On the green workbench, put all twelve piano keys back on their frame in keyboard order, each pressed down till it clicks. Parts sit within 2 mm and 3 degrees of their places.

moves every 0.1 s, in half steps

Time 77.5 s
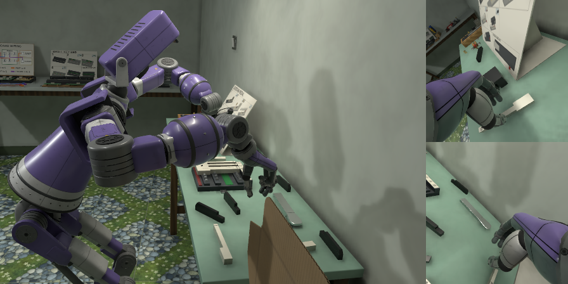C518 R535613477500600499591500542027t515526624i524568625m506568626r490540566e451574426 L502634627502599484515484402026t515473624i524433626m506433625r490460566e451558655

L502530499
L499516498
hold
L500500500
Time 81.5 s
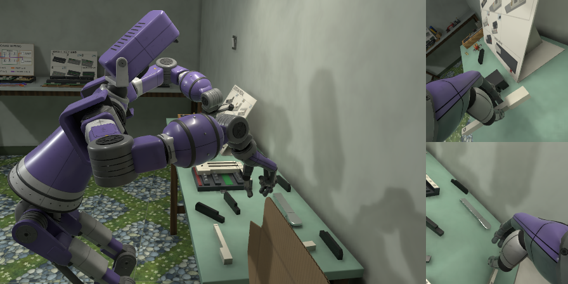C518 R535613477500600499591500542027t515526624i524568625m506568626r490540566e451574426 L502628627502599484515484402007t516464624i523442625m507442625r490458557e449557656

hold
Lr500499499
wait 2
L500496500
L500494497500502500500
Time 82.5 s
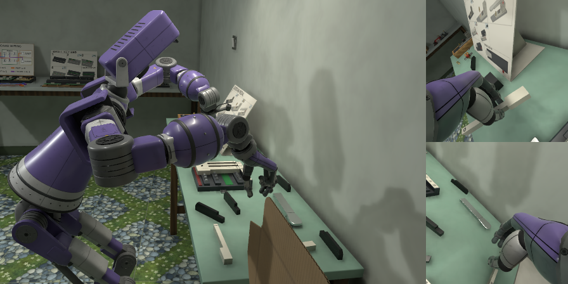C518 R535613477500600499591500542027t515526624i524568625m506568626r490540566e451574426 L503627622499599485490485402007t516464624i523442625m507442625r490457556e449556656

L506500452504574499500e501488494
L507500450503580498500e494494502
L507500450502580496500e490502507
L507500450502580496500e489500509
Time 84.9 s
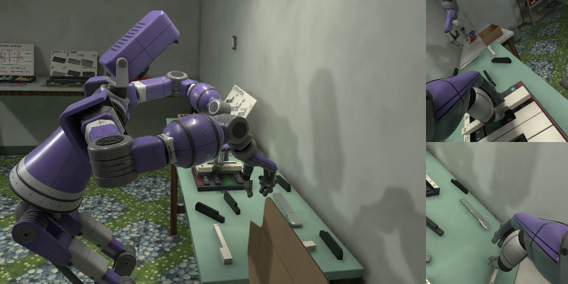C518 R535613477500600499591500542027t515526624i524568625m506568626r490540566e451574426 L509633570497600502483498598008t516464624i523442625m507442625r490457556e462570648

L500500500
hold
hold
L500504500
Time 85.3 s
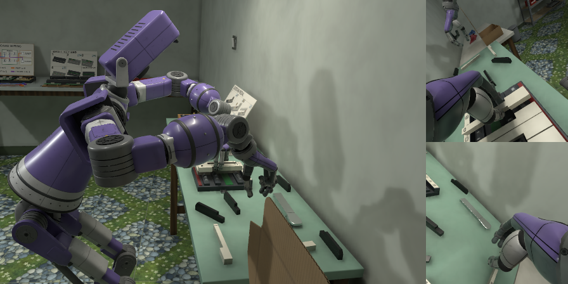C518 R535613477500600499591500542027t515526624i524568625m506568626r490540566e451574426 L509633570497600502483498598008t516464624i523442625m507442625r490457556e462570649

L500510503503500500500
L500512503
L500510500
L500510503
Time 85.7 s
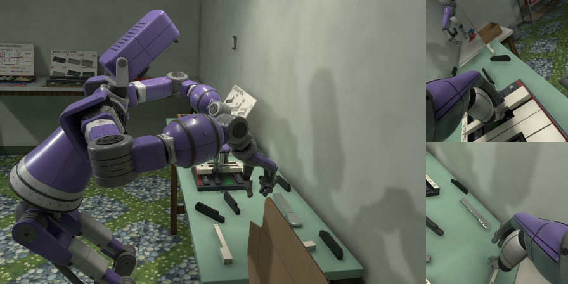C518 R535613477500600499591500542027t515526624i524568625m506568626r490540566e451574426 L509635571497600503483497598008t516464624i523442625m507442625r490457556e462570648

L499508506
L499506506
L500504503
L500504500
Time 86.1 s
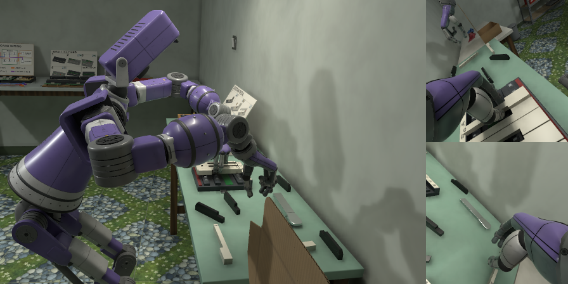C518 R535613477500600499591500542027t515526624i524568625m506568626r490540566e451574426 L509636571497600503483497598008t516464624i523442625m507442625r490457556e462571649

L500506500
hold
hold
Lt501491497i499507497
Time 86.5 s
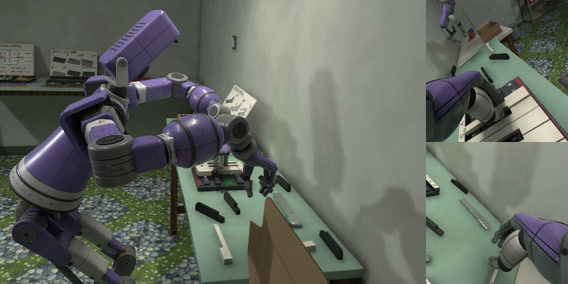C518 R535613477500600499591500542027t515526624i524568625m506568626r490540566e451574426 L509637571497600503483497598008t516464624i523442625m507442625r490457556e462572649

hold
Lt501493498i499505498m499504498
Lt500497500i500501500m500501500
L500498497t501500500i500499501m500499500
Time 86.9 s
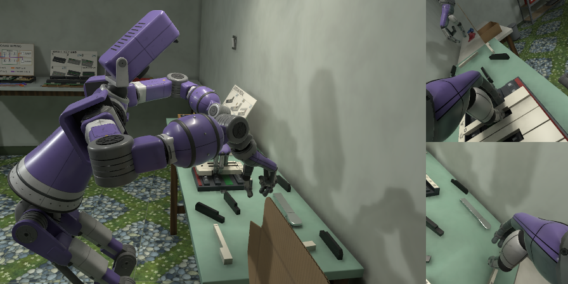C518 R535613477500600499591500542027t515526624i524568625m506568626r490540566e451574426 L509637571497600503483497598009t515466625i523442625m506442625r490457556e462572649

Lt500501500i500498500m500498500
Lt500501500i500498500m500498500
Lt500502500i500497500m500497500
Lt500502500i500497500
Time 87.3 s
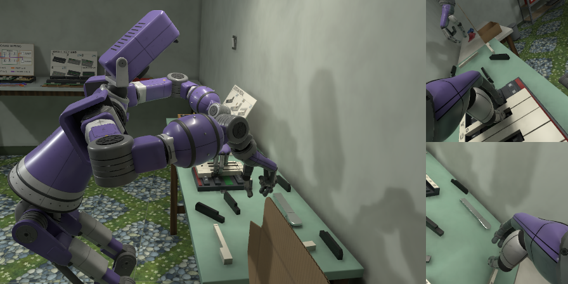C518 R535613477500600499591500542027t515526624i524568625m506568626r490540566e451574426 L509637571497600503483497598013t516467625i523439625m506439625r490457556e462572648

Lm500498500r500501502
Lt499495500i500504500m500503500r500503510
L500492500t499493500m500505500
L500484500i500505500m500505500
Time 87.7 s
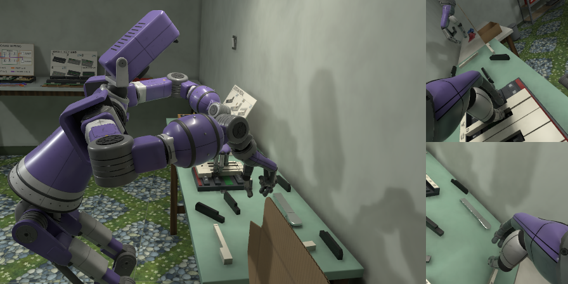C518 R535613477500600499591500542027t515526624i524568625m506568626r490540566e451574426 L509636571497600503483497598007t515463625i524442626m506442626r490460565e462571649

L505484504497500500500t500494500i500506500m500506500
L510490507496500498500t500494500i500505500m500506500
L513498510495500496500i500506500m500506500
L512500509t501495498i500502499m500502499
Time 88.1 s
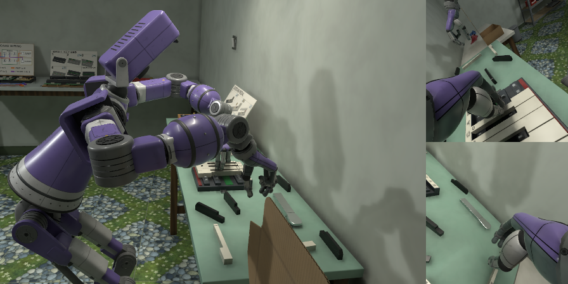C518 R535613477500600499591500542027t515526624i524568625m506568626r490540566e451574426 L511634573499600500483500598000t515458625i524447626m507448626r490460566e461572649

L509502505499500498500t501491497i499504498m499504498r500499498
L506504501499500498500t501493497m499503498r500500497
L503510500t500495499i500502500m500502499r500500497
L501514502i500502500r500500497e500500500
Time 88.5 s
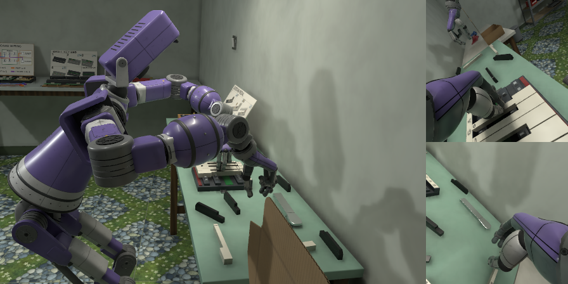C518 R535613477500600499591500542027t515526624i524568625m506568626r490540566e451574426 L512635573500600499483501598000t515457624i524448626m506448625r490460563e461573650

L500516500m500502499
L498518501i499502499r500499498
L498524501
L500530503t501493497i499502499m500502499
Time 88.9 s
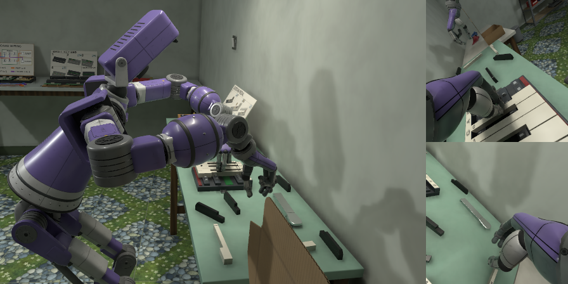C518 R535613477500600499591500542027t515526624i524568625m506568626r490540566e451574426 L512636572500600498482502598000t514458625i523450625m506449624r490459561e461573650

Lt502489496i499503499m500504499
L499528506t502487495i499503499m500504498r500499498
Lr500499497
hold
Ri500499500m500499500 L500526507t502487496r500500498
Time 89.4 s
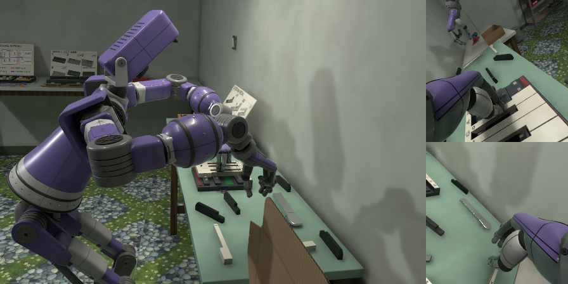C518 R535613477500600499591500542027t515526624i524568625m506568626r490540566e451574426 L512636572500600498482502598000t514457624i523451624m506450624r490458558e461573650

R508504497500508500500 L500512507t502494498i500497500m500498500r500501501
R514508495502522499500 L500494507t501507500i502489502m500489501r500501505
R523512490500542497500 L499464508503498500500t501517500i502482502m500484501
R529516485501558494500 L499432511502494499500t500518501i502485501r500501506e486458511
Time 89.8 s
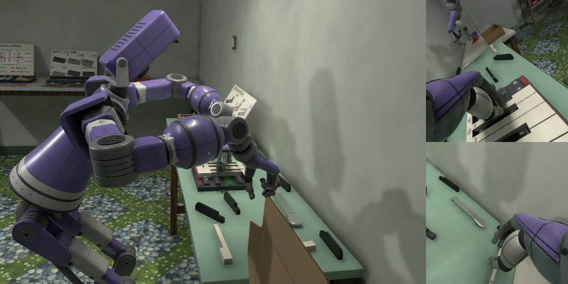C518 R537614476501600500596499528026t515526624i524567625m506567625r490540566e452574427 L512633573500600499482501598007t515462624i525441626m506440625r490459561e460572650

R535520483500570493500e527486515 L497428535500482500500t500512500i499492499r500501505
R537522482500576493500e539480518 L493446563500468500500
R542520483498580491500e554478527 L492460597500454500500
R541524481497580492500e568480539 L489470617500444500500
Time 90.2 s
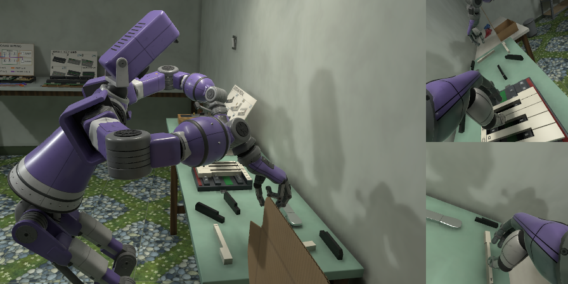C518 R545619472505600499596495474026t515526624i524567625m506567625r490540566e460571431 L511621586500600500461501592026t515474624i524433625m506432626r490460566e449564658

R541522481494580492500 L488476625501438502500
R541524481494580492500 L488476625501438502500
R542524483494578495500 L490478621500440500500
R539524482492576496500 L491480606500448500500
